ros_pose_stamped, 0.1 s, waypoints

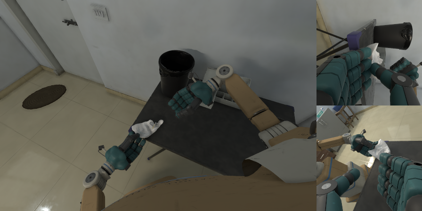R 408 -256 918, -9 84 -53, 80 -25 -54, 45, tips 0 -37 180, 43 34 183, 14 34 183, -14 34 183, -43 34 183. L 406 -18 771, 57 -81 -17, 9 -14 99, 0, tips 0 14 180, 43 -5 184, 14 -5 184, -14 -5 184, -43 -5 184. Camera 86 -29 1488, 55 -20 -81, -35 -94 0
right_pose: {position: {x: 0.4081, y: -0.2564, z: 0.9184}, orientation: {x: -0.769, y: -0.415, z: -0.184, w: 0.450}}
right_gripper: {position: 0.0448}
right_thumb: {thumb_x: 0.0000, thumb_y: -0.0366, thumb_z: 0.1803}
right_index: {index_x: 0.0427, index_y: 0.0340, index_z: 0.1834}
right_middle: {middle_x: 0.0142, middle_y: 0.0340, middle_z: 0.1834}
right_ring: {ring_x: -0.0142, ring_y: 0.0340, ring_z: 0.1834}
right_little: {little_x: -0.0427, little_y: 0.0340, little_z: 0.1834}
left_pose: {position: {x: 0.4062, y: -0.0178, z: 0.7713}, orientation: {x: 0.729, y: 0.228, z: 0.195, w: 0.616}}
left_gripper: {position: 0.0000}
left_thumb: {thumb_x: 0.0000, thumb_y: 0.0139, thumb_z: 0.1804}
left_index: {index_x: 0.0427, index_y: -0.0052, index_z: 0.1839}
left_middle: {middle_x: 0.0142, middle_y: -0.0052, middle_z: 0.1839}
left_ring: {ring_x: -0.0142, ring_y: -0.0053, ring_z: 0.1840}
left_little: {little_x: -0.0427, little_y: -0.0052, little_z: 0.1839}

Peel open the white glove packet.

right_pose: {position: {x: 0.4107, y: -0.2545, z: 0.9160}, orientation: {x: -0.765, y: -0.442, z: -0.183, w: 0.431}}
right_gripper: {position: 0.0450}
right_thumb: {thumb_x: 0.0000, thumb_y: -0.0368, thumb_z: 0.1803}
right_index: {index_x: 0.0427, index_y: 0.0342, index_z: 0.1833}
right_middle: {middle_x: 0.0142, middle_y: 0.0342, middle_z: 0.1833}
right_ring: {ring_x: -0.0142, ring_y: 0.0342, ring_z: 0.1833}
right_little: {little_x: -0.0427, little_y: 0.0342, little_z: 0.1833}
left_pose: {position: {x: 0.4057, y: -0.0182, z: 0.7717}, orientation: {x: 0.730, y: 0.226, z: 0.192, w: 0.616}}
left_thumb: {thumb_x: 0.0000, thumb_y: -0.0140, thumb_z: 0.1656}
left_index: {index_x: 0.0427, index_y: 0.0069, index_z: 0.1782}
left_middle: {middle_x: 0.0142, middle_y: 0.0069, middle_z: 0.1782}
left_ring: {ring_x: -0.0142, ring_y: 0.0079, ring_z: 0.1783}
left_little: {little_x: -0.0427, little_y: 0.0069, little_z: 0.1782}
